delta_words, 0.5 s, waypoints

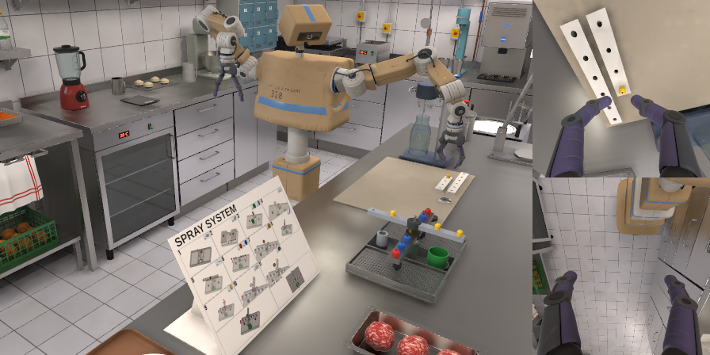R -161 485 2004, 0 100 0, 83 0 -56, 126, tips 0 -74 146, 0 74 147. L 750 689 1739, 7 100 7, -65 0 76, 28, tips 0 22 146, 0 -22 147. Base. Camera 774, 0 40 92, 100 -1 0

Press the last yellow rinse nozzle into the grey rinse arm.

R right 1 away 1 L right 6 down 21 away 6 close 1t500501500i500499499 B500500500
